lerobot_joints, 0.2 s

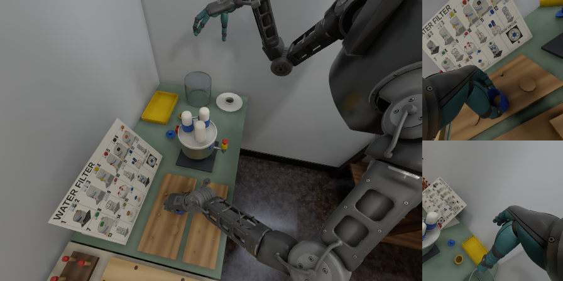R joints 20 17 5 131 33 -98 -3, 509 -244 1254, 24 9 -97, 91 33 25, 96, tips 15 -12 123, 21 106 124, 4 106 125, -13 107 122. L joints 21 46 -56 81 18 -34 51, 520 312 813, -1 0 -100, -100 2 1, 45, tips 15 -15 125, 21 -75 125, 4 -76 125, -12 -70 122. Torso joints 532. Base. Camera 374 519 1638, 8 -56 -82, -98 -19 3
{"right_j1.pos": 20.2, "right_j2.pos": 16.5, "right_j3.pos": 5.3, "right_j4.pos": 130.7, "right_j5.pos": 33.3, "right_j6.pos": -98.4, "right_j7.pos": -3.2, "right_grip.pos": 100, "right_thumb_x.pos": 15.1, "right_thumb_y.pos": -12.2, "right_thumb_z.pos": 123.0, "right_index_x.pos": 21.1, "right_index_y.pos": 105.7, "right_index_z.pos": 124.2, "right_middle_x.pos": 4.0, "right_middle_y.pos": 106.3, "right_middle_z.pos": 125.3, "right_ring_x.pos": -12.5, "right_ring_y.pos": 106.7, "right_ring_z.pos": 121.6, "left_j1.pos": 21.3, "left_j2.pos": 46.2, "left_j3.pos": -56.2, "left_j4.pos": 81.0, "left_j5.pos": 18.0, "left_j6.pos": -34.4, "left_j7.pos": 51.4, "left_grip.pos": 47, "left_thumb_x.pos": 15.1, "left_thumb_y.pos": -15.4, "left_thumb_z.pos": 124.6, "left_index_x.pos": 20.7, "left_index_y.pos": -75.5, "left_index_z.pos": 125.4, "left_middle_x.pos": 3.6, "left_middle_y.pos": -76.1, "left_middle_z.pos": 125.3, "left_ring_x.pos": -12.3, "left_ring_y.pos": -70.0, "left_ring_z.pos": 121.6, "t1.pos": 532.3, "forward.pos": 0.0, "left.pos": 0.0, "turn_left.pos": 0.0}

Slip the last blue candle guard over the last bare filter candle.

{"right_j1.pos": 20.2, "right_j2.pos": 16.5, "right_j3.pos": 5.3, "right_j4.pos": 130.7, "right_j5.pos": 33.2, "right_j6.pos": -98.4, "right_j7.pos": -3.2, "right_grip.pos": 100, "right_thumb_x.pos": 14.9, "right_thumb_y.pos": -12.0, "right_thumb_z.pos": 123.1, "right_index_x.pos": 21.1, "right_index_y.pos": 105.6, "right_index_z.pos": 124.3, "right_middle_x.pos": 3.9, "right_middle_y.pos": 106.3, "right_middle_z.pos": 125.3, "right_ring_x.pos": -12.6, "right_ring_y.pos": 106.7, "right_ring_z.pos": 121.6, "left_j1.pos": 21.4, "left_j2.pos": 47.0, "left_j3.pos": -56.0, "left_j4.pos": 82.5, "left_j5.pos": 18.5, "left_j6.pos": -35.3, "left_j7.pos": 51.3, "left_grip.pos": 32, "left_thumb_x.pos": 16.0, "left_thumb_y.pos": -27.6, "left_thumb_z.pos": 123.3, "left_index_x.pos": 20.3, "left_index_y.pos": -68.2, "left_index_z.pos": 124.4, "left_middle_x.pos": 3.7, "left_middle_y.pos": -72.3, "left_middle_z.pos": 124.3, "left_ring_x.pos": -12.4, "left_ring_y.pos": -70.3, "left_ring_z.pos": 121.7, "t1.pos": 532.3, "forward.pos": 0.1, "left.pos": 0.0, "turn_left.pos": 0.0}
